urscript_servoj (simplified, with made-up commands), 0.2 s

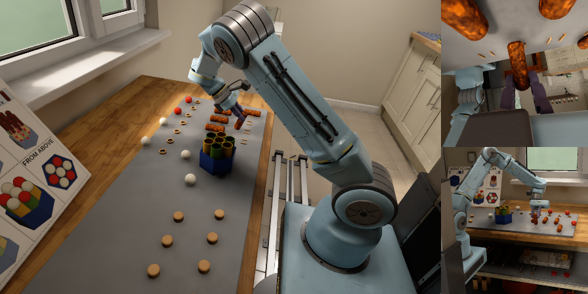R joints 8 46 -42 96 -34 95 -75, 369 -310 77, -72 -2 -69, 2 -100 1, 22. Torso joints 430. Base. Camera 291 450 495, 15 -80 -59, -97 -24 8
servoj([0.1350, 0.8021, -0.7246, 1.6746, -0.5899, 1.6579, -1.3076])
rq_move(177)
set_torso([0.430])
set_base([0.000, 0.000, 0.0000])

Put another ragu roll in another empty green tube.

servoj([0.0545, 0.7607, -0.7377, 1.6650, -0.7051, 1.8026, -1.3550])
rq_move(179)
